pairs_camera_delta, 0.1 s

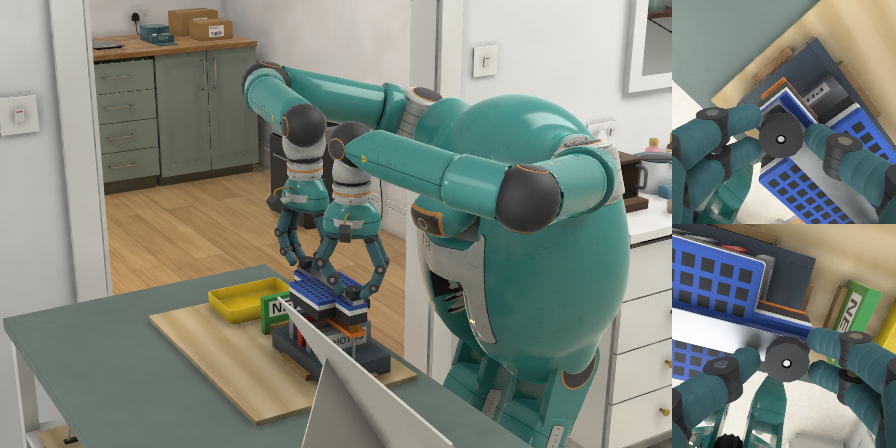R -50 58 1759, 1 94 33, -76 -21 62, 29, tips 0 -23 145, 12 22 147, -12 23 146. L 26 101 1633, 1 94 33, -98 -6 21, 26, tips 0 21 145, 12 -22 146, -12 -21 146. Base. Camera 797, 0 -95 -32

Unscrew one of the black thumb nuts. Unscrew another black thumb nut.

R: position x=+0 y=-1 z=+0 rotation rx=+0.1 ry=+10.9 rz=+3.7 grip=-10 thumb thumb_x=+0 thumb_y=+4 thumb_z=-1 index index_x=+0 index_y=-3 index_z=-1 middle middle_x=+0 middle_y=-3 middle_z=-1 | L: position x=-1 y=+0 z=+1 rotation rx=+0.1 ry=+10.9 rz=+3.7 grip=-21 thumb thumb_x=+0 thumb_y=-3 thumb_z=+1 index index_x=+0 index_y=+9 index_z=+1 middle middle_x=+0 middle_y=+9 middle_z=+1
